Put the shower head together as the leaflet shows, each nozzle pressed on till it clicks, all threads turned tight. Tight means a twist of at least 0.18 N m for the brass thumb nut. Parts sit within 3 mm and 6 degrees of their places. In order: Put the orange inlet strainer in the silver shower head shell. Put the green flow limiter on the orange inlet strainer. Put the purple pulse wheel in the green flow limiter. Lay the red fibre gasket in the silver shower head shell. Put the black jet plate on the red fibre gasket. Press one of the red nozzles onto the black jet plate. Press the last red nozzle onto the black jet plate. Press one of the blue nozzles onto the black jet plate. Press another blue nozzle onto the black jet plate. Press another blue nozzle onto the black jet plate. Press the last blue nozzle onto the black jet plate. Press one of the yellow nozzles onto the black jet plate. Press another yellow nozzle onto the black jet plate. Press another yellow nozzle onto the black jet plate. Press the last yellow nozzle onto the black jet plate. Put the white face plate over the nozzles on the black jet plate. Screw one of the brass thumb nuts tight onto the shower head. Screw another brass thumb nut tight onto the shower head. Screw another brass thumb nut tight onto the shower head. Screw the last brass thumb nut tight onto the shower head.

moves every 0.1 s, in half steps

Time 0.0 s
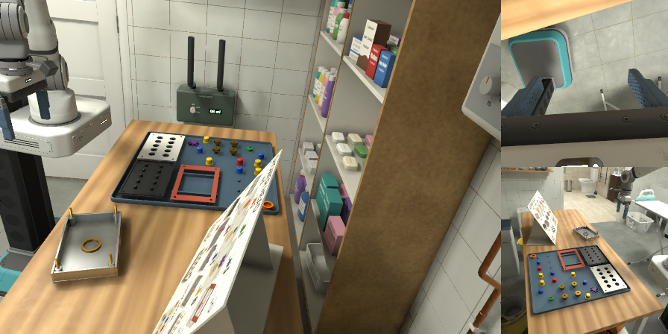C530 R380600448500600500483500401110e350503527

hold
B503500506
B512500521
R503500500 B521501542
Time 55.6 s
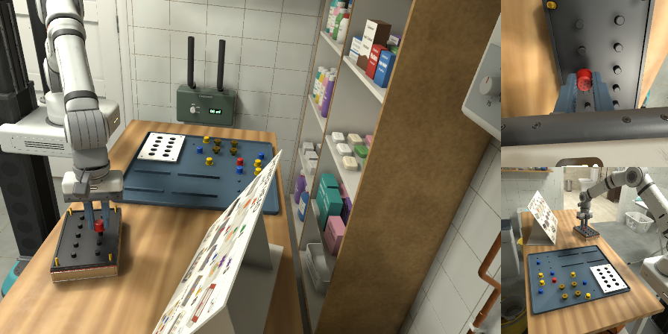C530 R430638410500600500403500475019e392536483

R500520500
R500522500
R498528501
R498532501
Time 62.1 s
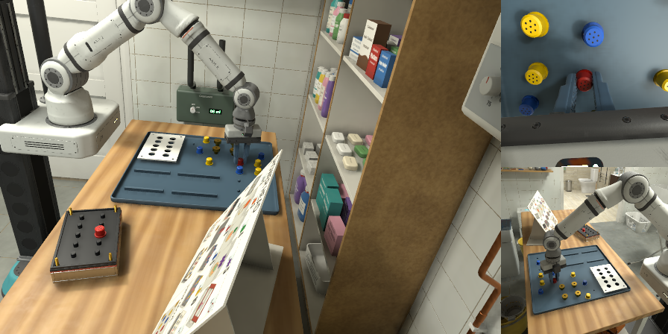C530 R506651519500600500403500475019e433537535

hold
hold
hold
R499466498
R494436494
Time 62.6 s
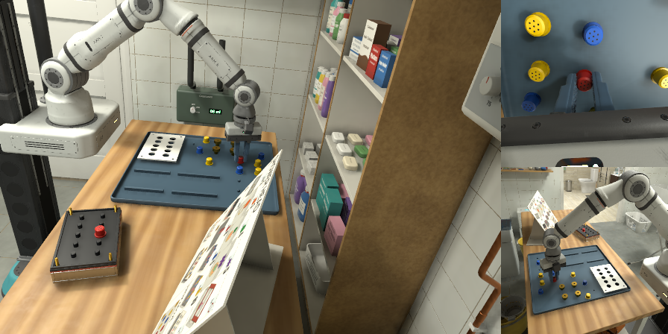C530 R506647519500600500403500475019e432536535

R472432467
R450454439
R437472421
R435478417
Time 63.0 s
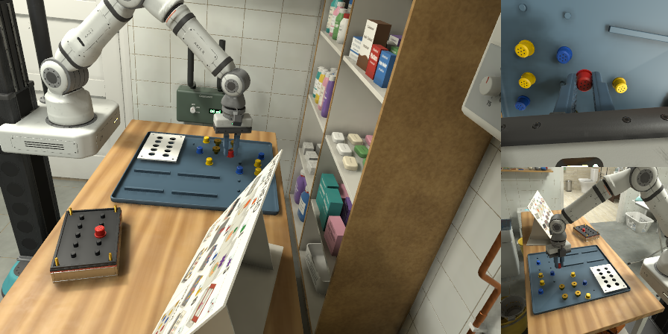C530 R496638506501600500403501475019e423528531

R435484417
R434486415
R434488415
R432488416
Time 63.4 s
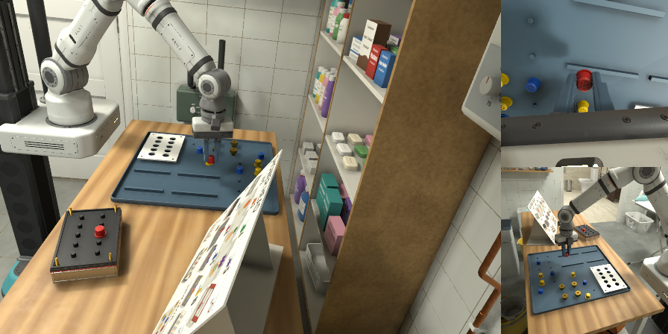C530 R482635488501600500403501475019e414523523

R432490416
R434490415
R434492415
R432494415
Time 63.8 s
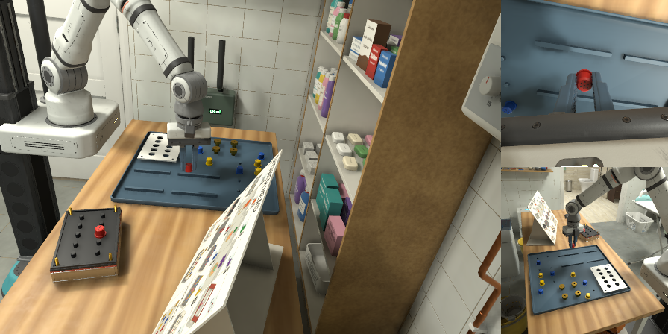C530 R468633471501600500403501475019e407521516

R433494414
R434492415
R434494415
R434494415
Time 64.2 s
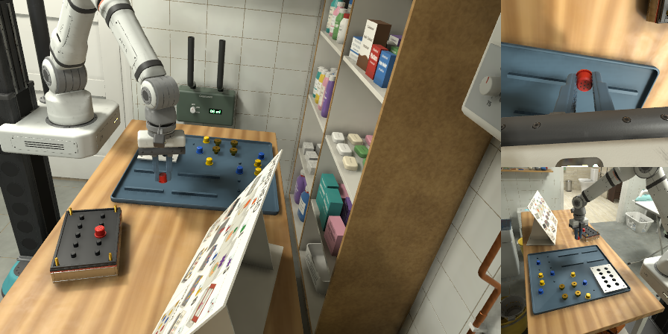C530 R454632452501600500403501475019e400521508

R434496415
R434496415
R432498416
R434496415
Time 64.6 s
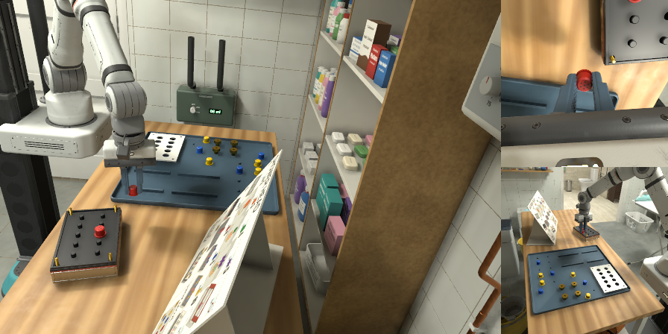C530 R440631435501600500403501475019e394523499

R432498416
R434500415
R435500417
R437502421
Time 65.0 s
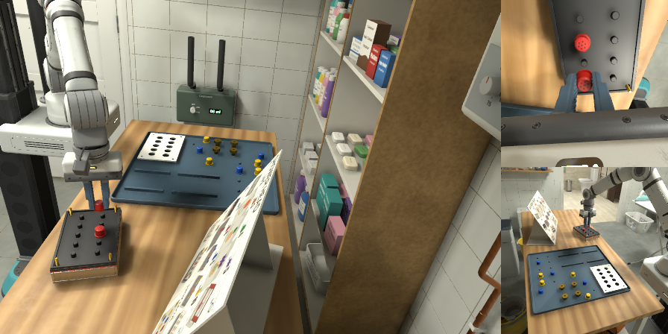C530 R426631417501600500403501475019e389527490

R446506432
R458512446
R476508470
R492502491
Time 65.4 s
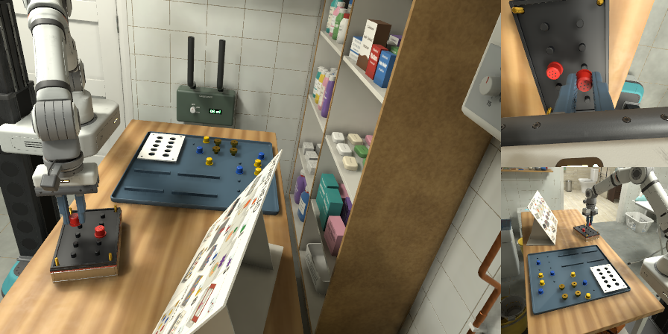C530 R419633407500600500403500475019e385532483

hold
hold
R502514499
R502528499
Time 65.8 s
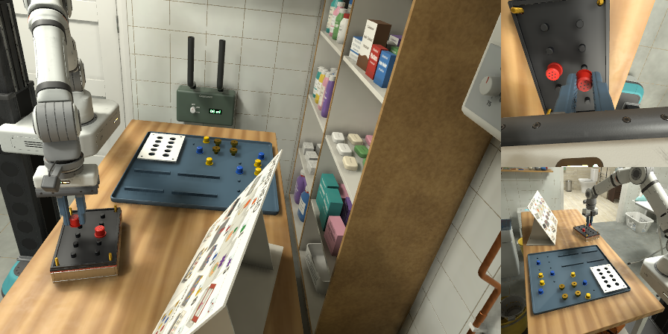C530 R419634407500600500403500475019e385532483

R503532501
R501526502
R498520501
R500520500
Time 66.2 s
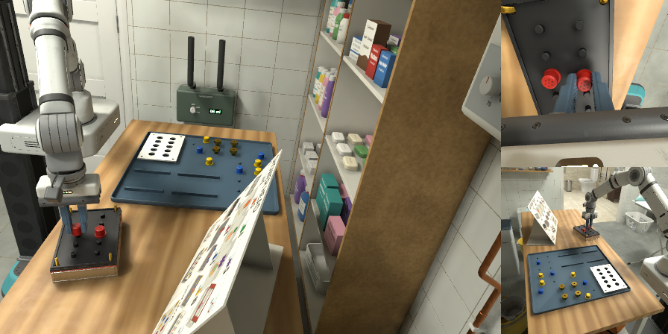C530 R419640407500600500403500475019e386535481

R500524500
R501528502
R501532502
R501534502
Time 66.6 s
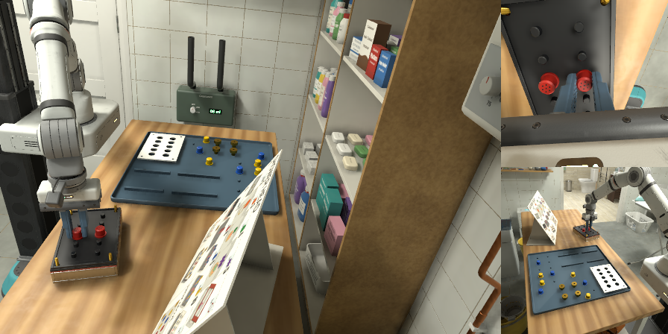C530 R419642407501600499403500475019e387536480

R501526502
R499524503
R499514503
R499502503
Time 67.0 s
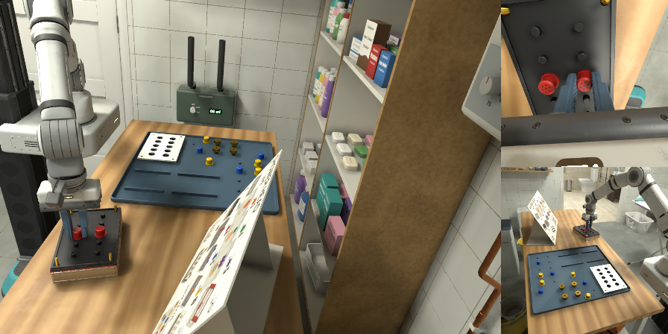C530 R419642407501600499403500475019e387536480

R499500503
hold
R500500500
hold
R500500500502500499510
hold
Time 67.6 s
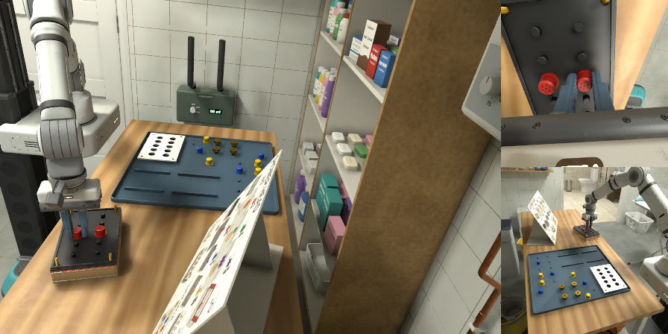C530 R419642407501600500403501475019e386536480

hold
hold
hold
hold
R500464500
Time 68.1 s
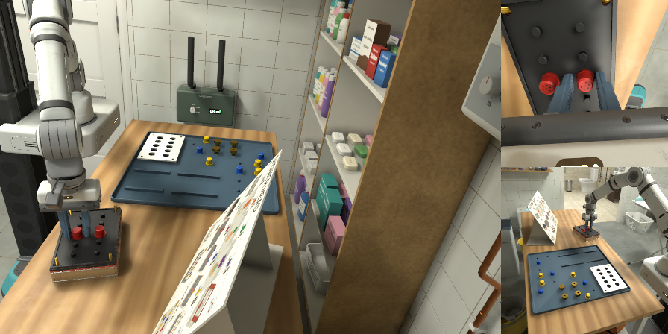C530 R419642407501600500403501475029e386536480

R505432504
R531428522
R560452542
R584476556501500502500
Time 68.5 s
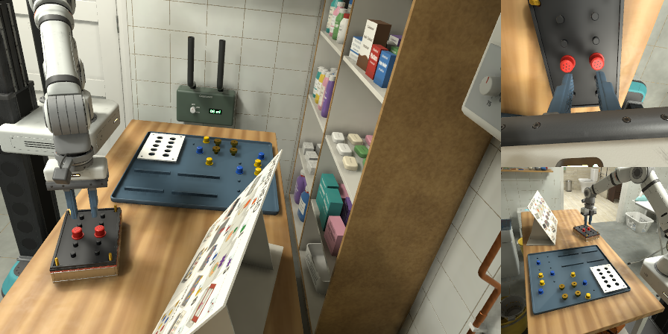C530 R425630412501600500403501475029e388530486

R591490564
R593500565
R595502564
R595504564
